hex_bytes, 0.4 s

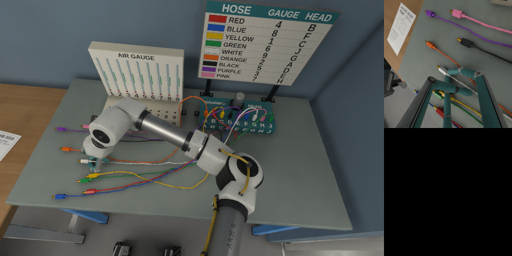R -334 679 279, -51 86 4, 85 51 -7, 36, tips 0 53 154, 6 2 196, -13 5 198. Base. Camera 692, 5 84 54, 100 -6 0

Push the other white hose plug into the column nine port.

7FC8037FE800800800B6380080080088B8658417DC87882C800800800
